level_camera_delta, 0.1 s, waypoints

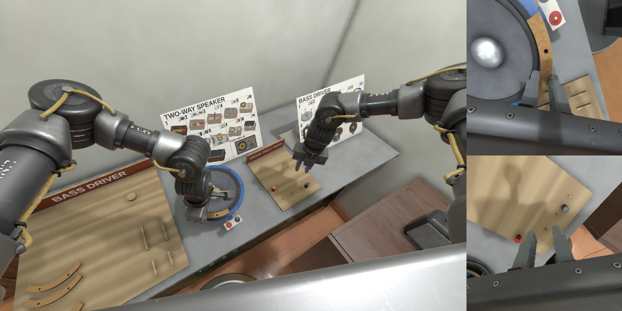R 272 633 426, 0 100 0, 97 0 -26, 26. L -95 623 239, 1 100 0, -21 0 -98, 16. Base. Camera 764, 0 79 61, 100 0 0

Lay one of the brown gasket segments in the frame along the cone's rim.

R501500500500502500500 L501509501500500500494 B500500500
